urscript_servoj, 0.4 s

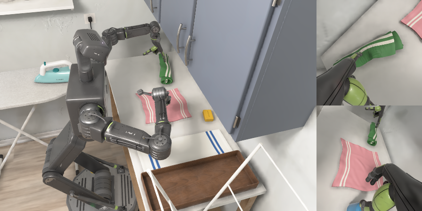R joints 88 31 -83 118 80 -61 20, 379 27 151, 0 -1 -100, 35 94 -1, 45, tips 15 17 124, 23 76 125, 6 77 125, -10 40 66, -21 39 60. L joints 85 78 -77 73 86 -93 2, 395 560 131, -54 -7 -84, -83 -11 55, 96, tips 11 16 121, 27 -144 96, 4 -154 101, -10 -40 66, -21 -39 59. Torso joints 425. Base. Camera 188 -1082 1228, 12 72 -68, 99 -13 4
servoj([1.5385, 0.5461, -1.4493, 2.0672, 1.3892, -1.0683, 0.3507]) # right
rq_move(136) # right
set_thumb([0.015, 0.017, 0.124]) # right
set_index([0.023, 0.076, 0.125]) # right
set_middle([0.006, 0.077, 0.125]) # right
set_ring([-0.010, 0.040, 0.066]) # right
set_little([-0.021, 0.039, 0.060]) # right
servoj([1.4796, 1.3662, -1.3520, 1.2725, 1.5093, -1.6210, 0.0321]) # left
rq_move(0) # left
set_thumb([0.011, 0.016, 0.121]) # left
set_index([0.027, -0.144, 0.096]) # left
set_middle([0.004, -0.154, 0.101]) # left
set_ring([-0.010, -0.040, 0.066]) # left
set_little([-0.021, -0.039, 0.059]) # left
set_torso([0.425])
set_base([0.000, 0.000, 0.0000])

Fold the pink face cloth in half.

servoj([1.5388, 0.5304, -1.4572, 2.0645, 1.3449, -1.0775, 0.4250]) # right
rq_move(137) # right
set_thumb([0.015, 0.018, 0.124]) # right
set_index([0.024, 0.076, 0.126]) # right
servoj([1.4616, 1.3929, -1.3462, 1.3519, 1.5176, -1.5806, 0.0764]) # left
set_thumb([0.015, 0.007, 0.124]) # left
set_index([0.026, -0.128, 0.111]) # left
set_middle([0.005, -0.132, 0.118]) # left
set_little([-0.022, -0.039, 0.060]) # left
set_base([0.000, 0.000, 0.0002])
